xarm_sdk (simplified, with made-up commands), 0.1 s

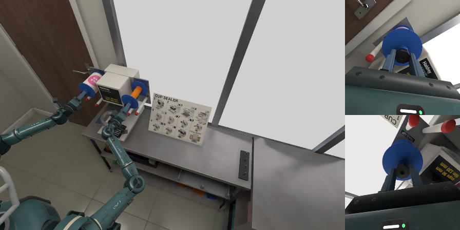R 723 -153 315, 99 -10 0, 7 69 -72, 34. L 754 156 315, 100 -10 1, -8 -73 68, 34. Base. Camera 88 -557 1077, 63 12 -76, 22 -98 3
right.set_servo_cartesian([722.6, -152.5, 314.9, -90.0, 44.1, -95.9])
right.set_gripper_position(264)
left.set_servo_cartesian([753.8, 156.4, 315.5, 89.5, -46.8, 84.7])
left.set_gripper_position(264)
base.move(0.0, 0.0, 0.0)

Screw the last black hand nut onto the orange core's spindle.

right.set_servo_cartesian([724.0, -152.6, 314.8, -89.1, 70.7, -95.1])
right.set_gripper_position(0)
left.set_servo_cartesian([755.1, 155.0, 315.5, 89.9, -74.7, 84.4])
left.set_gripper_position(4)
base.move(-0.2, 0.0, 0.0)
